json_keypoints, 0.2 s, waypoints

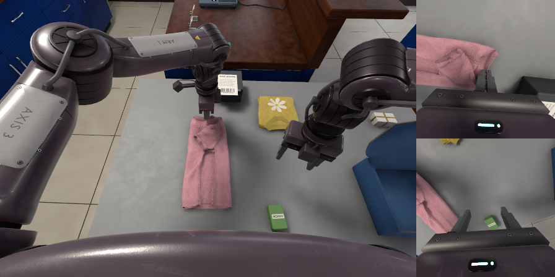R 354 -230 143, 0 0 -100, -39 -92 0, 69. L 578 3 55, 0 0 -100, 100 0 0, 2. Base. Head 0 57. Camera 126 -2 606, 54 0 -84, 0 -100 0
{"right": {"points": [353.4, -230.1, 262.9, 371.4, -188.9, 143.0, 336.5, -271.3, 142.9]}, "left": {"points": [578.0, 2.8, 174.8, 588.8, 2.5, 54.8, 567.0, 2.6, 54.8]}, "base": [0.0, 0.0, 0.000], "head": [-0.001, 1.000]}

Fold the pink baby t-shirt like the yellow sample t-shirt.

{"right": {"points": [353.5, -230.0, 262.9, 371.5, -188.9, 143.0, 336.6, -271.3, 142.9]}, "left": {"points": [570.2, 3.1, 194.3, 581.1, 2.7, 74.3, 558.7, 2.7, 74.3]}}
